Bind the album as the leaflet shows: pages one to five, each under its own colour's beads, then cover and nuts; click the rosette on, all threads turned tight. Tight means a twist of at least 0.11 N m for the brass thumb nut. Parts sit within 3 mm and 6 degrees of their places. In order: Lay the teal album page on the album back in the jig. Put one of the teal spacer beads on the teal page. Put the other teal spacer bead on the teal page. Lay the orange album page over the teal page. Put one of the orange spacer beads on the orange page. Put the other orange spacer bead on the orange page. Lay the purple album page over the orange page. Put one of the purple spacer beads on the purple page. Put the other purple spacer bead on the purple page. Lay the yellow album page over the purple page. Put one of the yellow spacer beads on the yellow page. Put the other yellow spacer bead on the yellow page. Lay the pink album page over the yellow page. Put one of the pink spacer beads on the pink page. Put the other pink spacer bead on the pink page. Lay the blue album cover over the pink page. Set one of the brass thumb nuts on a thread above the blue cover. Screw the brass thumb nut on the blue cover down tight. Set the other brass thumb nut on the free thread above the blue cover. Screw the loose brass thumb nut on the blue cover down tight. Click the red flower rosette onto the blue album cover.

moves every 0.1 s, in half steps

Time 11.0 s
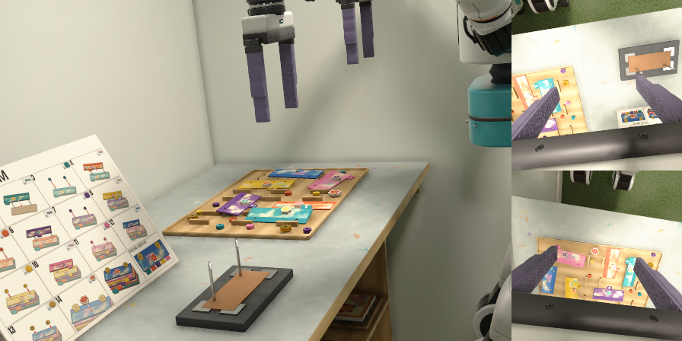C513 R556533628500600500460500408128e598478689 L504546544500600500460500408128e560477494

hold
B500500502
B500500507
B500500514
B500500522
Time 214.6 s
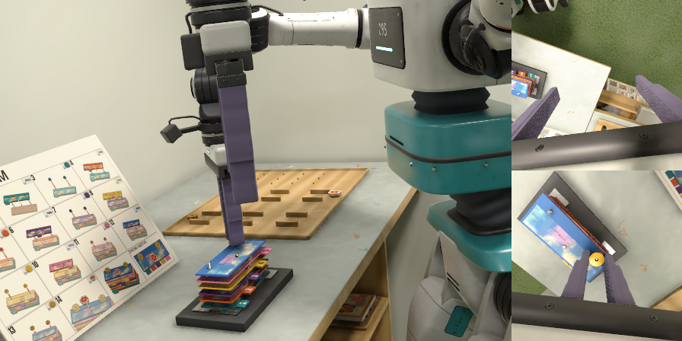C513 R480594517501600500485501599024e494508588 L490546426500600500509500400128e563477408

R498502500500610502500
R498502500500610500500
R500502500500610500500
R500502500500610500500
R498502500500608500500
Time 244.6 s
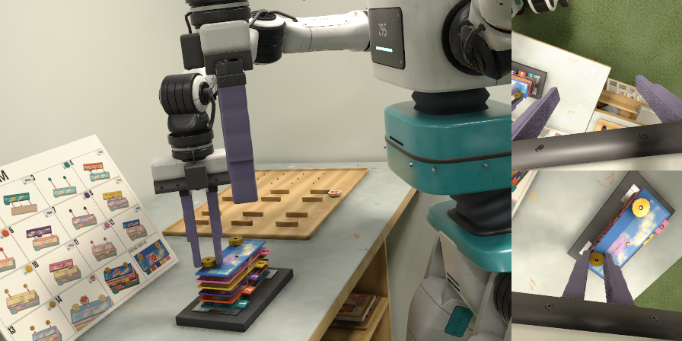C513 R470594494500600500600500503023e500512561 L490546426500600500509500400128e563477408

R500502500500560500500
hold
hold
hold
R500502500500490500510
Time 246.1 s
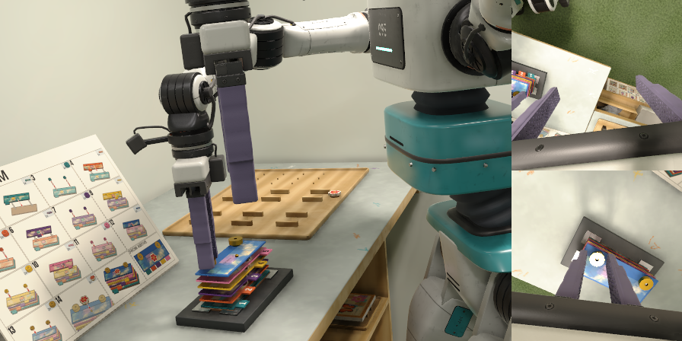C513 R470594494500600500495500600033e499514562 L490546426500600500509500400128e563477408

R500500500500390500500
R500500500500390500500
R500500500500390500500
R500500500500390500500
R500500500500390500500
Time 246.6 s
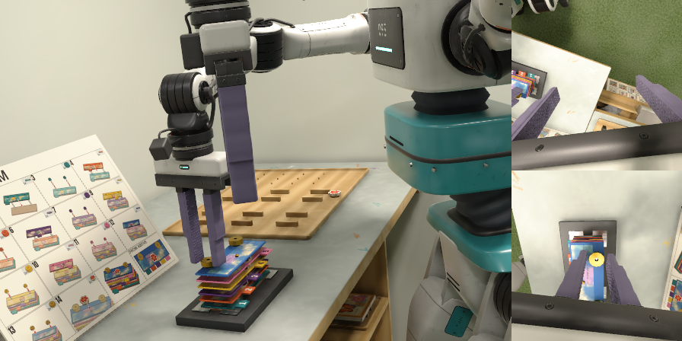C513 R470594494500600500411500545033e499515562 L490546426500600500509500400128e563477408

R500500500500392500500
R500500500500392500500
R500500500500390500500
R500500500500390500500
R500500500500390500500
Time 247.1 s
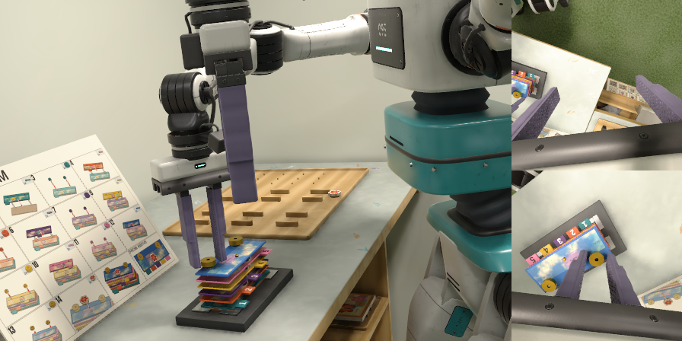C513 R470594494500600500416500446033e499517562 L490546426500600500509500400128e563477408

R500500500500390500500
R500500500500390500500
R500502500500392500500
R500502500500392500500
R500500500500390500500
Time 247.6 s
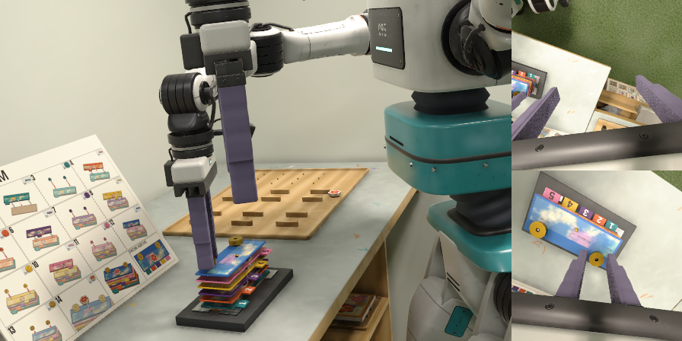C513 R470594494500600500504500400033e499518563 L490546426500600500509500400128e563477408

R500500500500390500500
R500500500500398500500
R500500500500436500500
hold
hold
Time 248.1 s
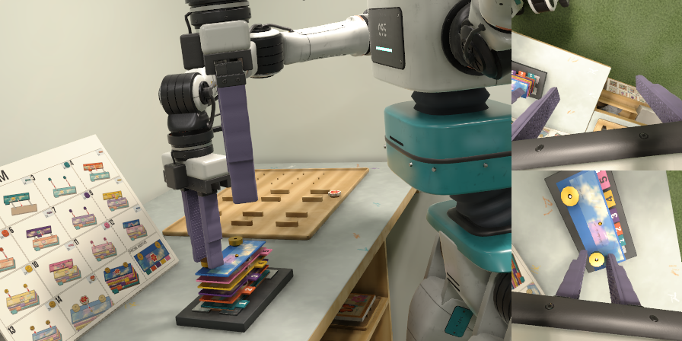C513 R470594494500600500559500420033e499518563 L490546426500600500509500400128e563477408

hold
R500500500500508500486
R500500500500524500500
R500500500500558500500
R500500500502592500500
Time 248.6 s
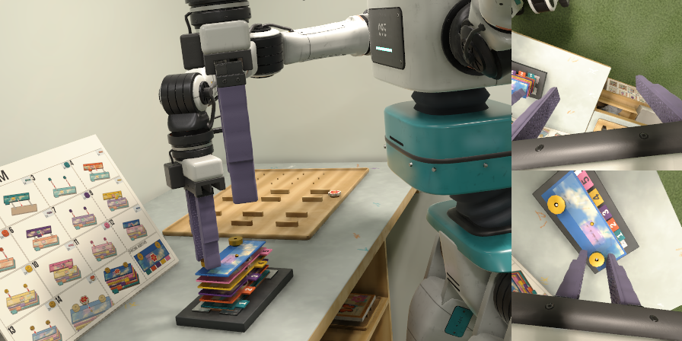C513 R470594494500600500531500405026e499518563 L490546426500600500509500400128e563477408

R500500500500606500500
R500502500500608500500
R500502500500610500500
R500502498500610500500e500492498
R500502498500610500500
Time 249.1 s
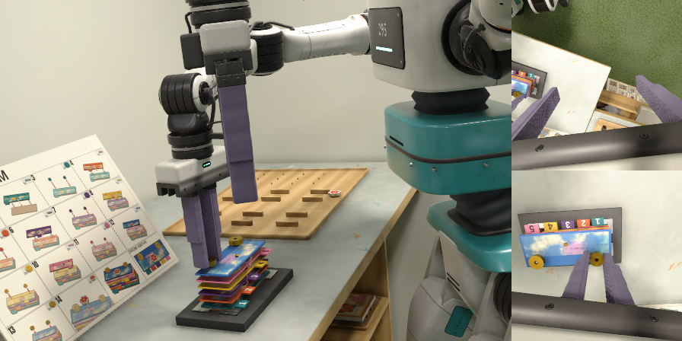C513 R470594494500600500434500425023e499517562 L490546426500600500509500400128e563477408

R500502498500610500500
R500502500500610500500
R500502500500608500500
R500502500500608500500
R500502498500610500500
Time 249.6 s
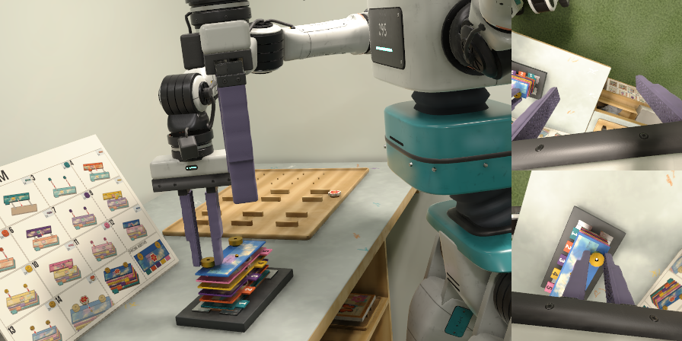C513 R470594494500600500402500519023e499516562 L490546426500600500509500400128e563477408

R500502498500610500500
R498502498500610500500
R498502500500610500500
R498502500500610502500
R500502500500610502500
